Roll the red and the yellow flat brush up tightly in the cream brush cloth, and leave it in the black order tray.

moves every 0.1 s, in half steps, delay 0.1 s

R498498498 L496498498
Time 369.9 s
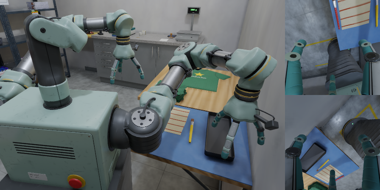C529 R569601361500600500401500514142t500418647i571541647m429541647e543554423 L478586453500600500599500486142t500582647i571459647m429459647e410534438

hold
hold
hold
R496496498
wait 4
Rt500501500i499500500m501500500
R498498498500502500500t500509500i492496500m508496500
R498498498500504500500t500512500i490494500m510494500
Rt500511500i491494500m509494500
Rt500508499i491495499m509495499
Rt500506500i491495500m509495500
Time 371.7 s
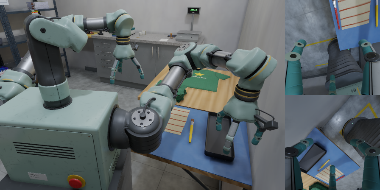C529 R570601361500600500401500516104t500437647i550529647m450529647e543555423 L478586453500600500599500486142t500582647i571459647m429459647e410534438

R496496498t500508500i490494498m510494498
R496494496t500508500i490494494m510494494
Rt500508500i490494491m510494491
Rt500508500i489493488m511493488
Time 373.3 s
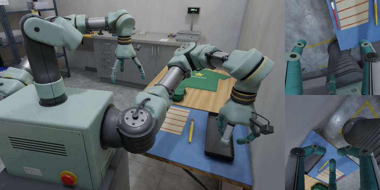C529 R564601356500600500403500522030t500474634i518511632m482511632e542554420 L480586454500600500598500479142t500582647i571459647m429459647e410534445

B515529454
L498498498 B518533448
B520536443
B522538439
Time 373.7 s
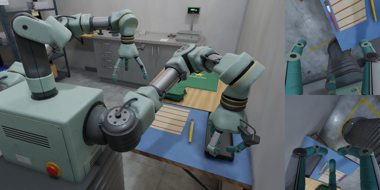C529 R554601348499600500406500535028t500478633i519511632m481511632e540554415 L483586457500600500594500467142t500582647i571459647m429459647e413534457

B523541434
B525544430
B526546426
B527548423
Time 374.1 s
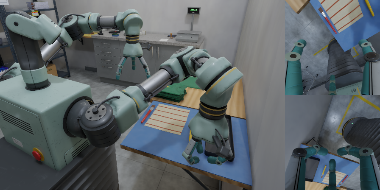C529 R537601340499600500415500553028t500478633i519511632m481511632e536554408 L489586460500600500586500449142t500582647i571459647m429459647e420534473

B528549420
B530551418
B531552416
B531553414
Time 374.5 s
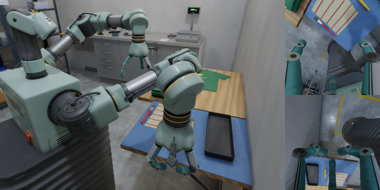C529 R515601333500600500429500571028t500478633i519511632m481511632e530554400 L496585462500600500572500431142t500582647i571459647m429459647e432534491

B531554413
B532554412
B532554412
B532554412
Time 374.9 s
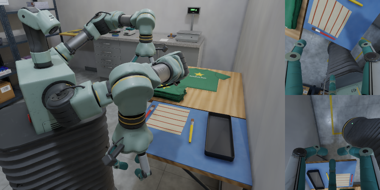C529 R490601333500600500450500586028t500478633i519511632m481511632e522554393 L504586462500600500552500415142t500582647i571459647m429459647e450534506

B532554413
B532554414
B531553415
B530551417
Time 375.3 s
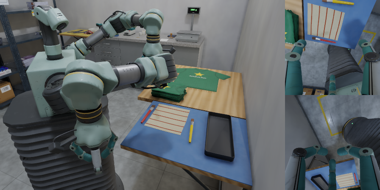C529 R465601339500600500473500596028t500478633i519511632m481511632e512554390 L512586460500600500528500404142t500582647i571459647m429459647e471534517

B529550420
B527548423
B526546425
B525544429
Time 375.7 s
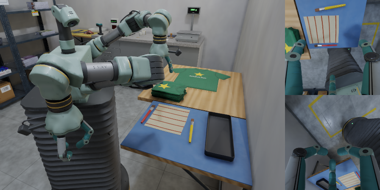C529 R445601351500600500497500600028t500478633i519511632m481511632e501554388 L519586457500600500505500400142t500582647i571459647m429459647e492534521

B524542433
B522539437
B520536442
B518534447
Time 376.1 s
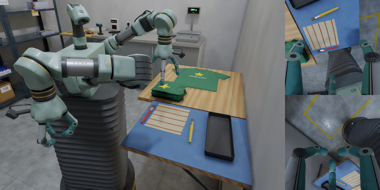C529 R430601363500600500517500599028t500478633i519511632m481511632e493554389 L524586453500600500485500401142t500582647i571459647m429459647e510534521

B517531452
B515527457
B512523463
B510520469
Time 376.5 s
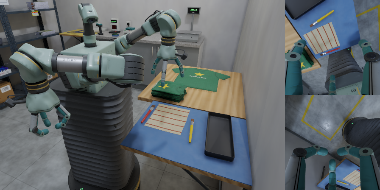C529 R421601375500600500531500595028t500478633i519511632m481511632e487554390 L527586449500600500471500404142t500582647i571459647m429459647e523534519

B508516475
B506512481
B504508487
B502504493
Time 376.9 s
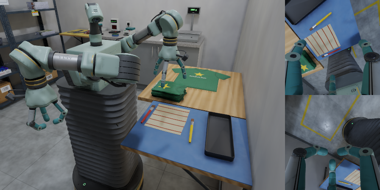C529 R417601381500600500538500592028t500478633i519511632m481511632e484554392 L528586447500600500463500407142t500582647i571459647m429459647e530534517

hold
hold
hold
hold
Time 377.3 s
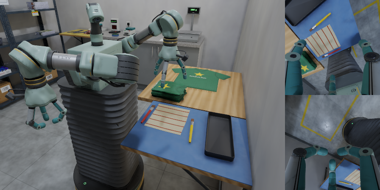C529 R416601381500600500540500592028t500478633i519511632m481511632e483554392 L528586447500600500462500407142t500582647i571459647m429459647e531534517

hold
hold
R496494504
R494490505500500502500
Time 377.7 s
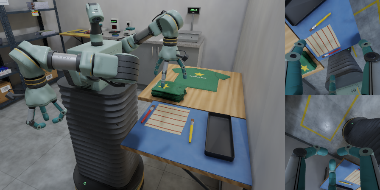C529 R416601382500600500540500592028t500478633i519511632m481511632e483554392 L528586447500600500462500407142t500582647i571459647m429459647e531534517

R489484509499500506500e504510500
R487476513499500508500e502516496
R485470515501498510500e502518494
R482464519501498512500e499516494
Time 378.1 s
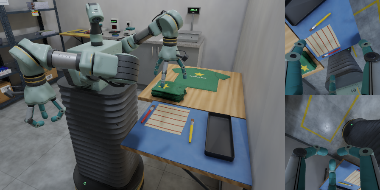C529 R415599383497600500539501592028t500478633i519511632m481511632e483554392 L528586447500600500462500407142t500582647i571459647m429459647e531534517

R480458522501498514500e502518494
R480452526501500516500e501518494
R481446531500500518500e501522492
R483440535500502520500e501522492
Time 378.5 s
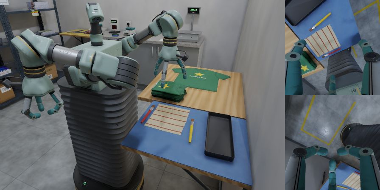C529 R412592386489599501538504592028t500478633i519511632m481511632e483556390 L528586447500600500462500407142t500582647i571459647m429459647e531534517

R487436539500502524500e503528492
R492434544502502526500e501530492
R500432548502502526500e501532490
R506430553502504526500e499532488
